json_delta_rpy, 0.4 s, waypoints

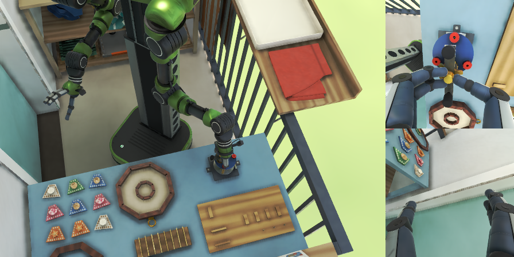R 391 -169 226, 99 7 -15, 16 -26 95, 126, tips 0 -75 146, 12 74 147, -12 74 147. L 178 557 151, -9 -6 -99, 70 70 -10, 7, tips 0 13 129, 12 -12 130, -12 -11 130. Base. Camera 810 724 1674, -40 -20 -89, -51 86 3

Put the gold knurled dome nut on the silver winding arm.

{"right": {"position": {"x": -0.1, "y": 0.2, "z": 0.1}, "thumb": {"thumb_x": 0.0, "thumb_y": 0.1, "thumb_z": 0.0}, "index": {"index_x": 0.0, "index_y": -0.1, "index_z": 0.0}, "middle": {"middle_x": 0.0, "middle_y": -0.1, "middle_z": 0.0}}, "left": {"position": {"x": 0.1, "y": 0.1, "z": -0.1}, "rotation": {"roll": 0.0, "pitch": 0.0, "yaw": -0.1}, "grip": 0.14, "thumb": {"thumb_x": 0.0, "thumb_y": 6.2, "thumb_z": 0.3}, "index": {"index_x": 0.0, "index_y": -6.0, "index_z": 0.3}, "middle": {"middle_x": 0.0, "middle_y": -6.1, "middle_z": 0.4}}}
